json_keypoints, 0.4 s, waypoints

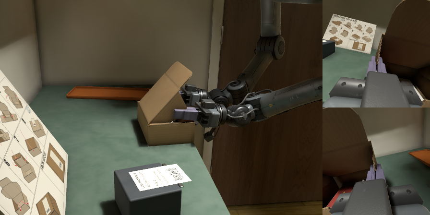R 465 -97 899, 99 -5 13, -4 -100 -5, 6. L 463 100 900, 99 7 12, 6 -100 4, 7. Base. Camera 691 1007 1242, -18 -93 -33, -98 19 2
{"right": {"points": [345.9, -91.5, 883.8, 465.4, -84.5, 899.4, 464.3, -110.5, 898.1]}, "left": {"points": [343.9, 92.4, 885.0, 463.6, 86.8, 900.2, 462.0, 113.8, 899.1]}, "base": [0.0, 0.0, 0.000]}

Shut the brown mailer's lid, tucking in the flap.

{"right": {"points": [345.3, -90.9, 885.7, 464.9, -85.5, 900.2, 463.7, -109.1, 899.1]}, "left": {"points": [341.9, 92.5, 883.8, 462.3, 77.7, 898.8, 459.4, 123.7, 896.5]}, "base": [0.1, -0.3, 0.000]}
